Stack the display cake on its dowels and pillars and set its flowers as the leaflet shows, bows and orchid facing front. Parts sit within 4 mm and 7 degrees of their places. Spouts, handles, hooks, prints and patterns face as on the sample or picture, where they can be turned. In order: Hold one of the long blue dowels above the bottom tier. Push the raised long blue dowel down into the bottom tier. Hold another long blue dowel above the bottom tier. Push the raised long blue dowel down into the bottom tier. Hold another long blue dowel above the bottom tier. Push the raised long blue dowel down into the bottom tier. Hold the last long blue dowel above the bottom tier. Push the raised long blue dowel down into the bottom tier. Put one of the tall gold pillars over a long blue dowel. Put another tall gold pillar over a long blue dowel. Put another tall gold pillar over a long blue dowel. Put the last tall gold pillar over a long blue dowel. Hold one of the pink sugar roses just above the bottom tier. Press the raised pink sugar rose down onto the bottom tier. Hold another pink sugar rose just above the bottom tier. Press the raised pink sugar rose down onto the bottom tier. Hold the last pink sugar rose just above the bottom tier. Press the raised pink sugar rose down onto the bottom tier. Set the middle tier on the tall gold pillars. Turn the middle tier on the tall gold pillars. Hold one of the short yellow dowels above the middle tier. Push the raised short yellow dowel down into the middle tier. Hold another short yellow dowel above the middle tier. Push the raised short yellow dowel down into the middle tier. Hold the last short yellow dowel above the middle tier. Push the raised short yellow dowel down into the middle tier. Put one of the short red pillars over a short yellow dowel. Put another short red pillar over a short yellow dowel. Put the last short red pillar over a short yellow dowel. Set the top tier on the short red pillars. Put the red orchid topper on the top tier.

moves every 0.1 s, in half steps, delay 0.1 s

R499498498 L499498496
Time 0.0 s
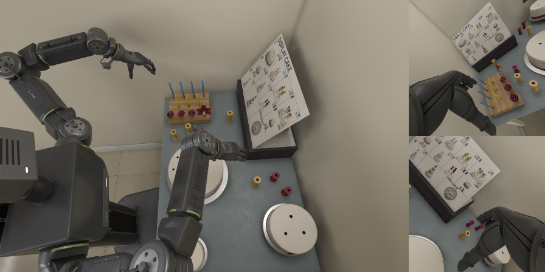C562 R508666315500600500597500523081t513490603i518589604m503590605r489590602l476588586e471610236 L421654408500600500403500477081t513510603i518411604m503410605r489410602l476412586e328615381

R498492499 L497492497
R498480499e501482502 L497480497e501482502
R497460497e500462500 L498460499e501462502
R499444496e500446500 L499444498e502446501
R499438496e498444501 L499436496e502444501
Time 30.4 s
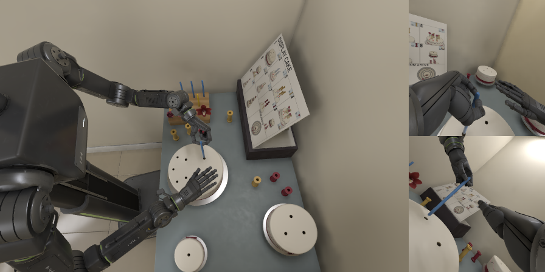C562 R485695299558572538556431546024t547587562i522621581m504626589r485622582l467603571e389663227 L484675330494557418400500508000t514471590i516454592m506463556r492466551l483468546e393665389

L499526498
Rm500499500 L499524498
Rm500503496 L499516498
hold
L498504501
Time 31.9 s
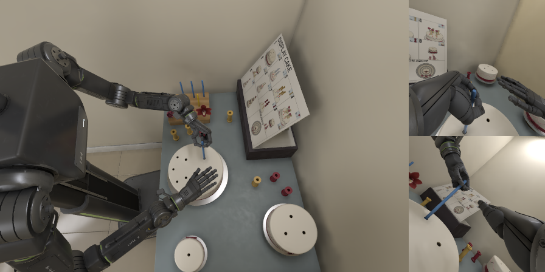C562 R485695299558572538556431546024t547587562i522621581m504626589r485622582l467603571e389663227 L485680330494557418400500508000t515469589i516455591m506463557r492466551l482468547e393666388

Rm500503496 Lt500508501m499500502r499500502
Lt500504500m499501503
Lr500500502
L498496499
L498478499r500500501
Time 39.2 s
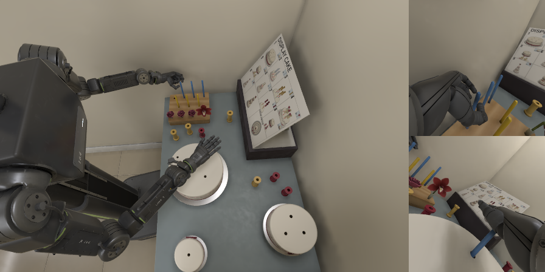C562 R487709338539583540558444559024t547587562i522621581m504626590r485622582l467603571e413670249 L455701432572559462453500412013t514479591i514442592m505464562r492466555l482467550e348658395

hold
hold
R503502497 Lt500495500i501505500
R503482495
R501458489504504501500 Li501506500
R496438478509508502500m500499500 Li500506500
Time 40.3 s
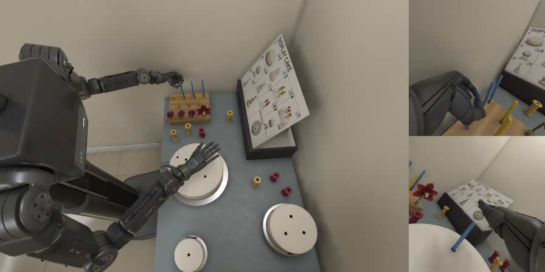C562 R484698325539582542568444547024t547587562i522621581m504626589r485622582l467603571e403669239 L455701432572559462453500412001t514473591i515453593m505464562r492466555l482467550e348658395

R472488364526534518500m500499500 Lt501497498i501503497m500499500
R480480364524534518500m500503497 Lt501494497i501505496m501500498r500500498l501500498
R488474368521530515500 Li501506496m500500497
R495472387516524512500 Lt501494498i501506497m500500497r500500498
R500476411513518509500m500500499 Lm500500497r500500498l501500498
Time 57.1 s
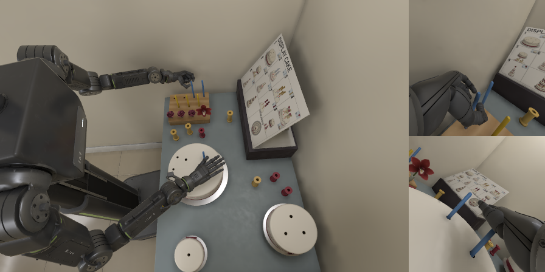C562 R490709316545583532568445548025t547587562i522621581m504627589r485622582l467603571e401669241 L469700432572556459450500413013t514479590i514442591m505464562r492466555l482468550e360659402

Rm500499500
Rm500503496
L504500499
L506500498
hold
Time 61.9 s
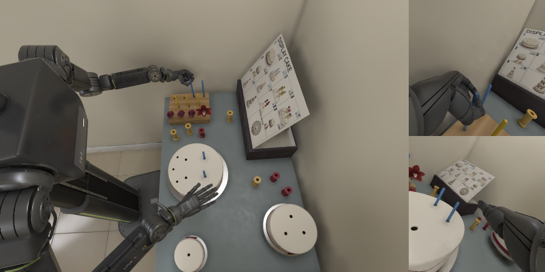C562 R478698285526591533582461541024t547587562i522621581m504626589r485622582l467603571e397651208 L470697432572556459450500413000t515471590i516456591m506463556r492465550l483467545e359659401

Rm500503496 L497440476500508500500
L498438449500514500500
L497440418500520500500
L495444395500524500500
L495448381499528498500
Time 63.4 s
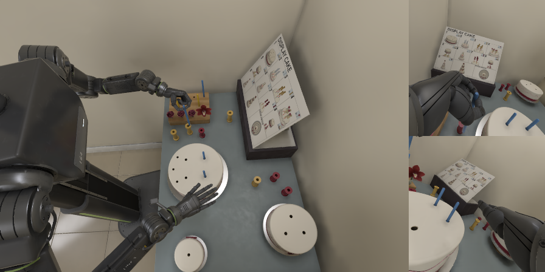C562 R478698285526591533582461541024t547587562i522621581m504626589r485622582l467603571e397651208 L467671367535557426410500457000t515471590i516456591m506463556r492465550l483467545e357660399

Rm500499500 L492498367498542501500
Rm500503497 L492500367498540501500
L491504365500538500500
L491506365500536500500
Rm500500499 L491508365500534500500
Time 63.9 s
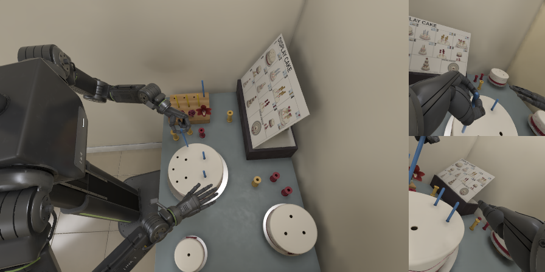C562 R478698285526591533582461541025t547587562i522621581m504627588r485622582l467603571e397651208 L466671342514557419402499483000t515471590i516456591m506463556r492465550l483467545e367664396

Rm500500499 L491508365498530501500
Rm500500499 L492510369498528501500
Rm500499500 L491514388500524500500
Rm500503496 L493516415500520500500
L495512452
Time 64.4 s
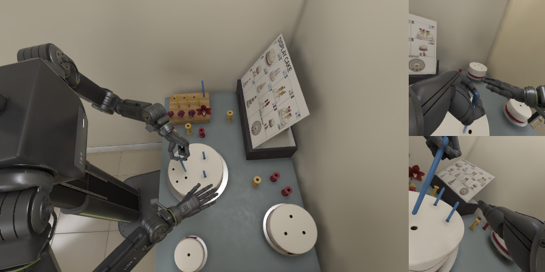C562 R478698285526591533582461541023t547587562i522621581m504624591r485622582l467603571e397651208 L464673312495557418400499506000t515471590i516456591m506463556r492465550l483467545e378669384

L496506478
hold
hold
L498500501
hold
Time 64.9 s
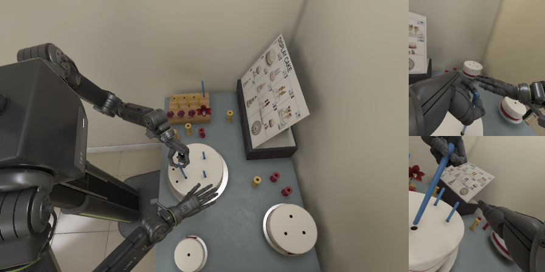C562 R478698285526591533582461541024t547587562i522621581m504626589r485622582l467603571e397651208 L464674307491556418400499509000t515471590i516456591m506463556r492465550l483467545e381670381

hold
hold
Rm500499500
Rm500503496
L497500503
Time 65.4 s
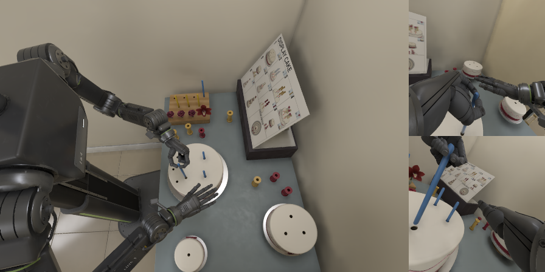C562 R478698285526591533582461541024t547587562i522621581m504625591r485622582l467603571e397651208 L464675307492556418400499509000t515471590i516456591m506463556r492465550l483467545e381670381

L497500505
Rm500503496
L499498502
Rm500499500
Rm500503497
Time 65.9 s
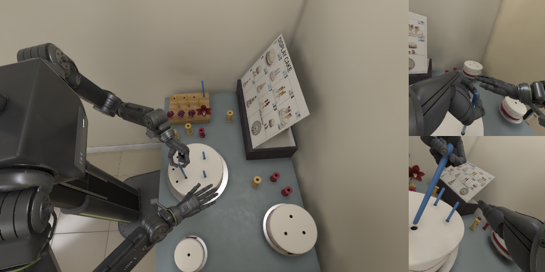C562 R478698285526591533582461541024t547587562i522621581m504626589r485622582l467603571e397651208 L464675308492556418400499509000t515471590i516456591m506463556r492465550l483467545e380669382

L498500501
L497508497502500499500
Rm500500499 L498518494
Rm500500499 L498524494
Rm500500499 L498524499
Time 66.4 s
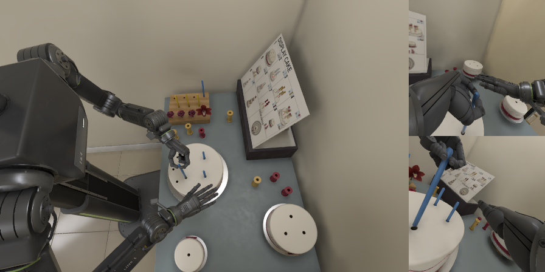C562 R478698285526591533582461541025t547587562i522621581m504627589r485622582l467603571e397651208 L464677307492557418400499509000t515471590i516456591m506463556r492465550l483467545e380670381

Rm500499500 L498516501
Rm500503496
Ll500501501
hold
hold
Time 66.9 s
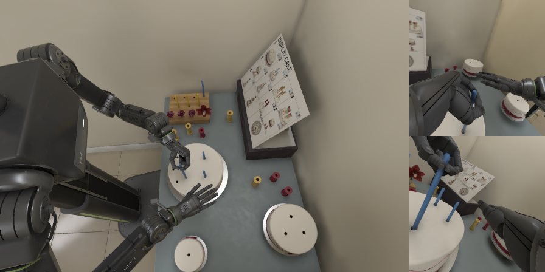C562 R478698285526591533582461541024t547587562i522621581m504626589r485622582l467603571e397651208 L464679307492557418400499509000t515469589i516457590m506463556r492465550l483468546e380670381

Lt500504501i499490501m500501506r500501504l500500503
Lt499510501i498485501
hold
Lr500500502
Lr500500502l500499501
Rm500499500
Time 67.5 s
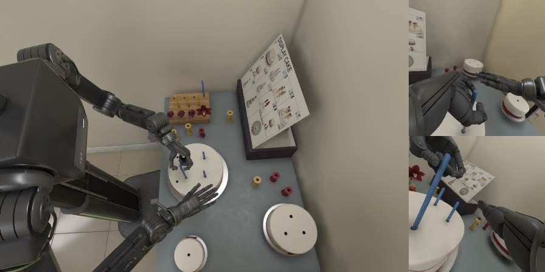C562 R478698285526591533582461541024t547587562i522621581m504626589r485622582l467603571e397651208 L464679307492557418400499509012t514478590i514443591m506464562r492466554l482468549e380670381

Rm500503496 L496488501
L496468501l500500501
L499452502
Rm500503496 L499446504499498498500
R499490511499498498500 L503452524499492498500
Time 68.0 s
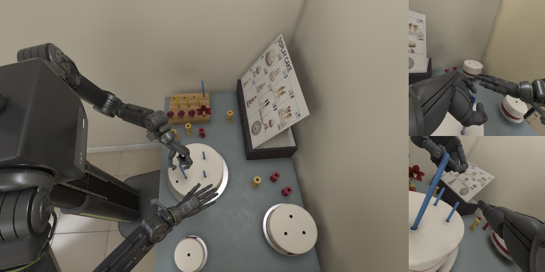C562 R478698285526591533582461541024t547587562i522621581m504626589r485622582l467603571e397651208 L464675307492557418400499509013t514479590i514442592m506464562r492466555l482468550e381670381

R499476527499496496500m500499500 L508464558499486498500
R501456554499492490500m500503497 L514482594498478499500
R501438579498488486500 L517496620498472499500
R496424595498484480500 L518508630497468497500e449484546
R481420603498480478500m500500499 L519516632497466497500e447484540
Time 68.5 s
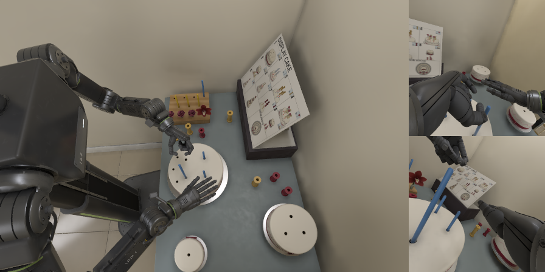C562 R479692292529589534579457545025t547587562i522621581m504627588r485622582l467603571e400653210 L467669320502557418400500498013t514479590i514442592m506464562r492466555l482468550e378668386

R461432598499480475500m500500499 L521520631497464497500e446484530
R442452589500482477500m500500499 L521522631497460497500e448486523
R440484569499486482500m500499500 L518522630497458497500
R453518547500488485500m500503496 L518524630497454497500
R474532524 L518526628497454497500
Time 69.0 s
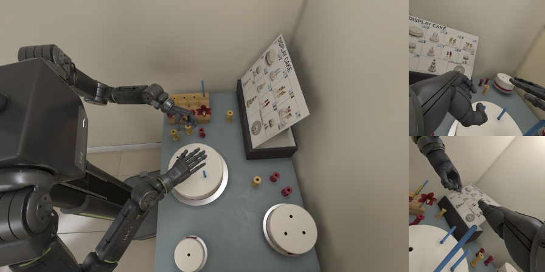C562 R471679312539584537564446555024t547587562i522621581m504625591r485622582l467603571e399660220 L472672349525554420404502471013t514479590i514442592m506464562r492466555l482468550e366665393

R488526510 L519526626497452497500
R496512501 L516526624498452499500
L516526624496452499500
L515528627495452497500
L515530627497452497500
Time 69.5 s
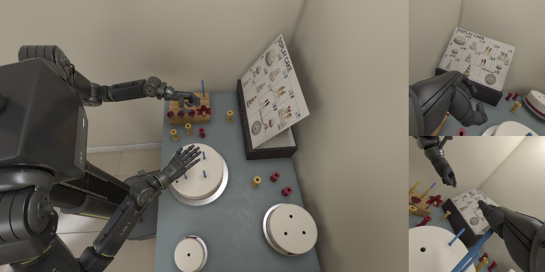C562 R468684316541583539560444557024t547587562i522621581m504626589r485622582l467603571e396662222 L476677376551551431419502441013t514479590i514442592m506464562r492466555l482468550e360665391

L515530627497454497500
L515528627498456499500
L515530627498458499500
Rm500499500 L515530627498462499500
Rm500503496 L515532627498464499500
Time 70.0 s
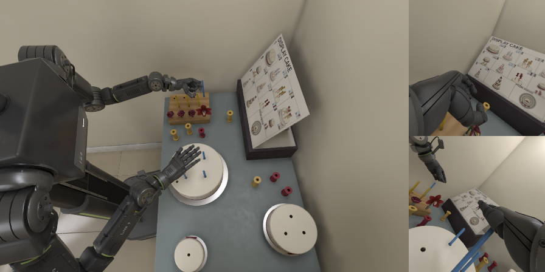C562 R468684316540583539561444557024t547587562i522621581m504626589r485622582l467603571e396662222 L480683404572548450442501418013t514479590i514442592m506464562r492466555l482468550e363667387

L515532627498466499500
L513532611498470499500
Rm500503496 L510532587499476498500
Rm500499500 L505524555500484500500
Rm500502497 L501514527500490500500
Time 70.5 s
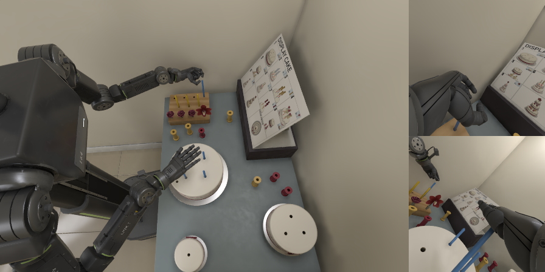C562 R468684316540583538561444557024t547587562i522621581m504626589r485622582l467603571e396662222 L484690430582546466462500407013t514479590i514442592m506464562r492466555l482468550e372667389

Rm500503496
hold
L499500498
Rm500503496
hold
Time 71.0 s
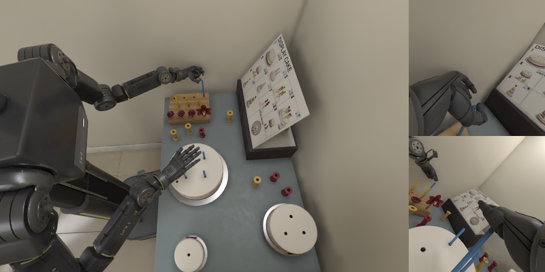C562 R468684316540583539561444557024t547587562i522621581m504626590r485622582l467603571e396662222 L484692434583546470466500406013t514479590i514442592m506464562r492466555l482468550e374667389

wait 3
R498498499
L499498496
hold
hold
L498498499
hold
Rm500499500
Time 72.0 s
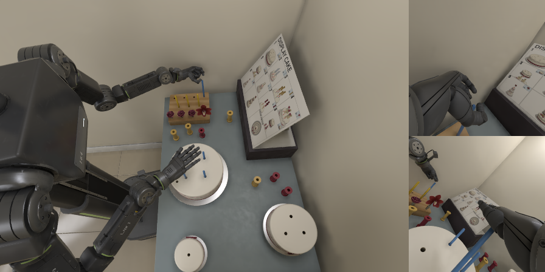C562 R468684316540583539561444557024t547587562i522621581m504626589r485622582l467603571e396662222 L484692434583546470466500406013t514479590i514442592m506464562r492466555l482468550e374667388

R502506501m500503496 L499506498
R510520506 L501522496
R510536507 L501538496
R507546504m500503496 L501548496
R500550500 L498540499
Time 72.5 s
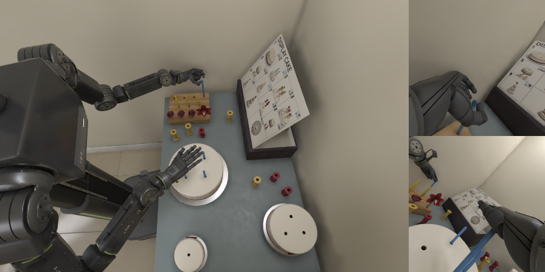C562 R469687317540583539561444557024t547587562i522621581m504626589r485622582l467603571e396662224 L484696433583546470466500406013t514479590i514442592m506464562r492466555l482468550e375667389

R495552495m500499500 L498524499
R492558494m500503497 L498508501
R494560493
R494560493
R495560495m500500499
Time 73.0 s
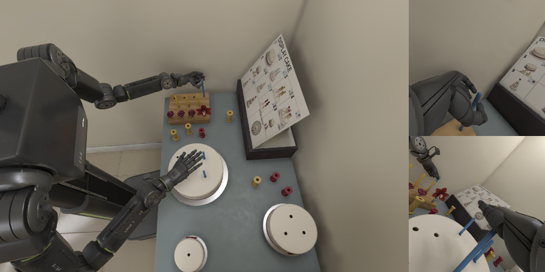C562 R469698316540583538561444557025t547587562i522621581m504628587r485622582l467603571e393664226 L484700433583546470466500406013t514479590i514442592m506464562r492466555l482468550e375667390

R495556495m500500499
R495554495m500500499
R493552496m500499500
R493548498m500503496
R493538498
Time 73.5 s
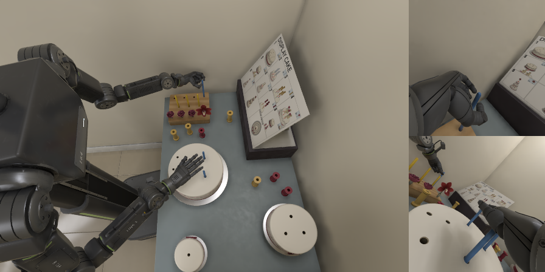C562 R468707316539584538561445557023t547587562i522621581m504624591r485622582l467603571e392665229 L485701433583546470466500406013t514479590i514442592m506464562r492466555l482468550e375667390

R493526498501500496500
R493516498
hold
hold
R494492500 Lt501495500i501505500
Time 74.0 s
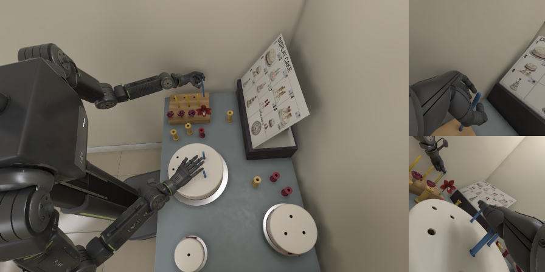C562 R468710315538584538561446558024t547587562i522621581m504626589r485622582l467603571e392665230 L485701433583546470466500406013t514479590i514442592m506464562r492466555l482468550e375667390

R494474500
R496448499503504495500 L498498499i501505500
R502430493506508498500m500499500 Li500505500
R521428479508512508500m500503496 Lt500499500i500505500
R540436466510516514500 Lt500498500i500505500
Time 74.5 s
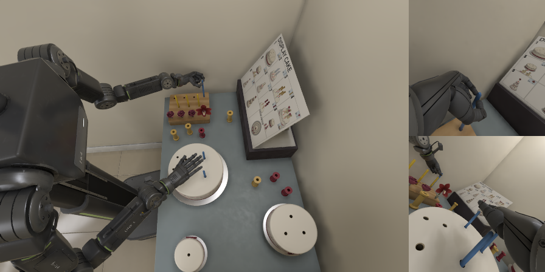C562 R468702315539584538563445555024t547587562i522621581m504625591r485622582l467603571e391664229 L484700433583546470466500406005t515474590i515450592m506464562r492466555l482468550e375667390

R549448461508514514500 Lt500497500i501505500
R544460465508512512500m500503496 Lt500497500i501505500
R527476478 Lt500501500i500501500
Rm500499500 Lt500498498i500502498r500500499l500500499
R501496496500502500500m500503497 Lt501495497i501505496m500500498r500500498l501500498
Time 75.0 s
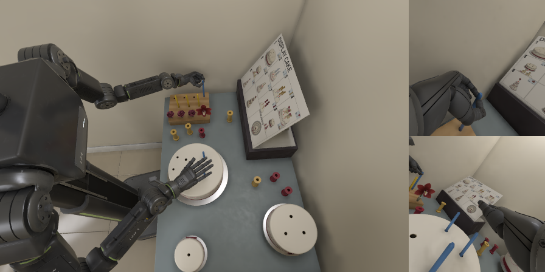C562 R477693309535585539572449547024t547587562i522621581m504626589r485622582l467603571e397662223 L485701433583546470466500406001t515473591i516454593m506464562r492466555l482468550e375667390

Lt500493497m500500497r500500497
Lt500493497i501506497l501499498
Rm500500499 Lm500500497r500500498l501500498
Rm500500499 Lt501494498r500500498l500500498
Rm500500499 Lm500500497r500500498l500500498
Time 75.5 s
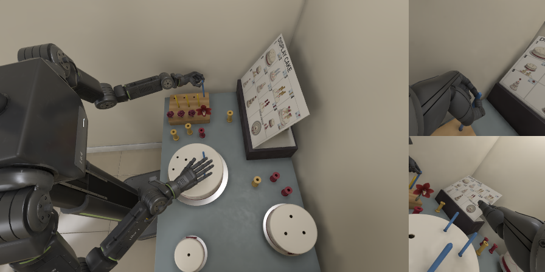C562 R477692308535585539572449546025t547587562i522621581m504627589r485622582l467603571e397662223 L484701433583546470466500406000t514471589i516455591m506464558r492466552l483467547e375667390

Rm500499500 Lr500500498l500500498
Rm500503496
Lm500500498r500500498l500499498
hold
hold
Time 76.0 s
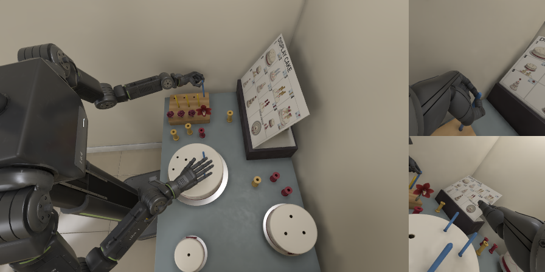C562 R477692308535585539572449546024t547587562i522621581m504626589r485622582l467603571e397662223 L484701433583546470466500406000t514471590i516454592m506464554r492467549l482466544e375667390

Lm500499499r500499499l501501501
hold
hold
Ll501501501
hold
Rm500499500
Rm500503496
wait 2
Rm500503496 L499478498
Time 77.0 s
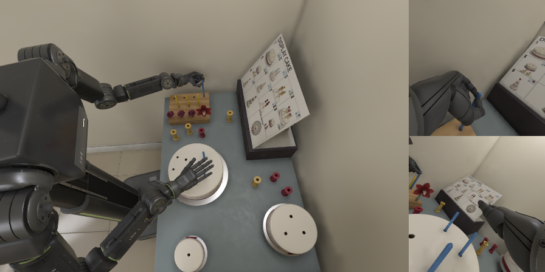C562 R477692308535585539572449546024t547587562i522621581m504626589r485622582l467603571e397662223 L484701433583546470466500406000t514471590i516454592m506463553r492466548l483468545e375667390

L499456498
Rm500499500 L499440498
Rm500503497 L498434499502502499500
L496420495500508500500
L497404488500516500500
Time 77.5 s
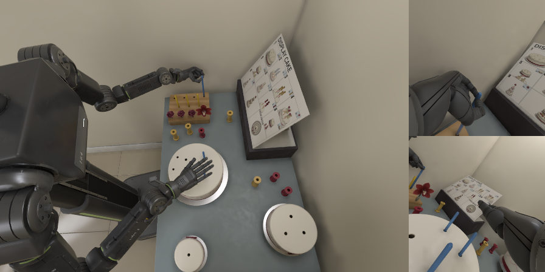C562 R477692308535585539572449546024t547587562i522621581m504626589r485622582l467603571e397662223 L485691433583547470466500406000t514471590i516454592m506463553r492466548l483468545e375668388

Rm500500499 L492388473500522500500
Rm500500499 L489382453500526500500
Rm500500499 L483390426499528498500
Rm500499500 L481408404499530498500
Rm500503496 L477434384499534498500
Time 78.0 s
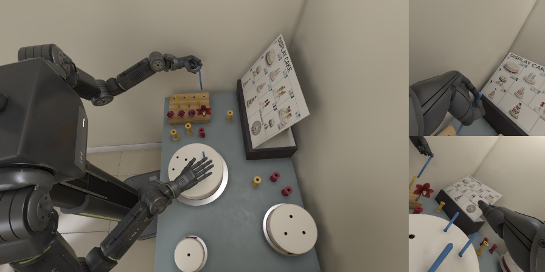C562 R477692309535585539572449547024t547587562i522621581m504625590r485622582l467603571e397662223 L483668424577547457451500413000t514471590i516454592m506463553r492466548l483468545e370665394

L474458372500536500500
L473478366500538500500
L472490364500540500500e466492503
L472500364498540499500e470492504
L471506363498540499500
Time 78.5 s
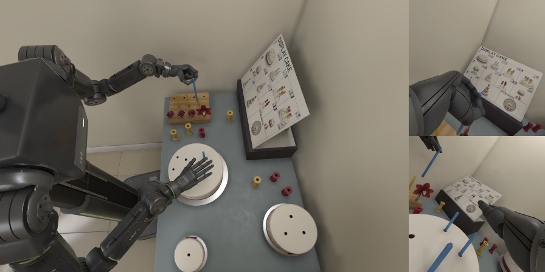C562 R477692308535585539572449546024t547587562i522621581m504626589r485622582l467603571e397662223 L477661396563547439430500428000t514471590i516454592m506463553r492466548l483468545e363664394

L471512363498540499500
L471514363500540500500
L470522365500540500500
Rm500499500 L470526365498538501500
Rm500503496 L471532367498534501500
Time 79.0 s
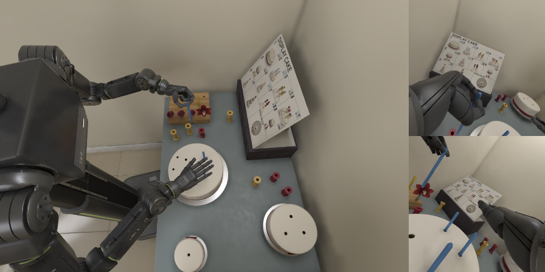C562 R477692308535585539572449546024t547587562i522621581m504626589r485622582l467603571e397662223 L471664367544547423413500451000t514471590i516454592m506463553r492466548l483468545e359664392

L473534366498532501500
L473538366500530500500
Rm500503496 L472538371499528498500
L475534389500524500500
Rm500499500 L479528412500518500500
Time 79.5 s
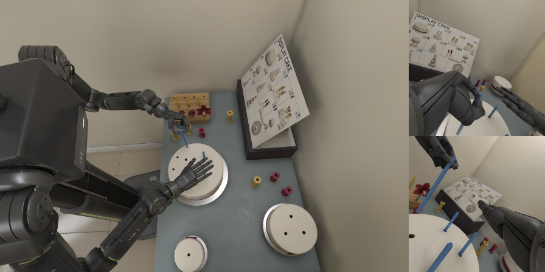C562 R477692308535585539572449546024t547587562i522621581m504626589r485622582l467603571e397662223 L465671338526546415404500471000t514471590i516454592m506463553r492466548l483468545e360666386

Rm500503497 L489518445
hold
L498502492500502500500
Rm500500499
Rm500500499
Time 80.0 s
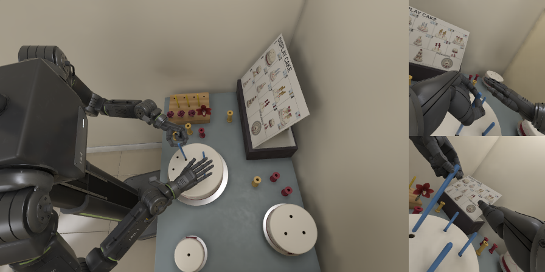C562 R477692308535585539572449546025t547587562i522621581m504628587r485622582l467603571e397662223 L463674329520546414403500477000t514471590i516454592m506463553r492466548l483468545e360668381

Rm500500499
Rm500499500
Rm500503496
hold
hold
